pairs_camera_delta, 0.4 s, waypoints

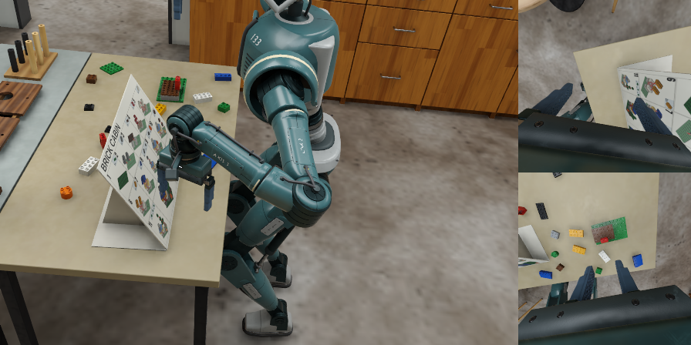R -265 -523 1705, -10 76 64, -2 -64 77, 39. L -172 55 1222, -9 76 64, -89 -34 28, 110. Base. Camera 1802, 10 -76 -64

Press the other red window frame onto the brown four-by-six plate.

R: position x=+0 y=+0 z=+0 | L: position x=+0 y=+0 z=+0 | base forward=+0 left=+3 turn_left=+1.0
